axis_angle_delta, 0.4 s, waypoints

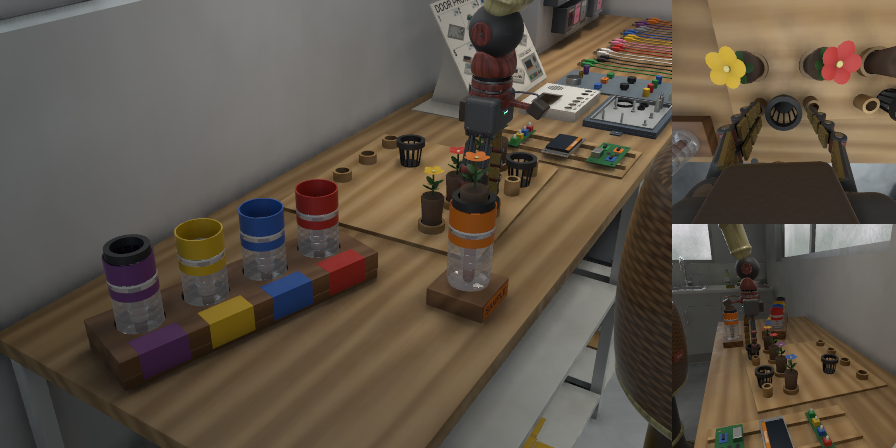R 459 79 71, 0 0 -100, 37 -93 -1, 76. Base. Camera -304 927 614, 72 -51 -47, -59 -81 -3

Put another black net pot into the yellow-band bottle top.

position: 0.0 0.1 0.0; rotation: 0.12 -0.99 0.00 0.4; gripper: 5.0
base: 0.0 0.0 0.0
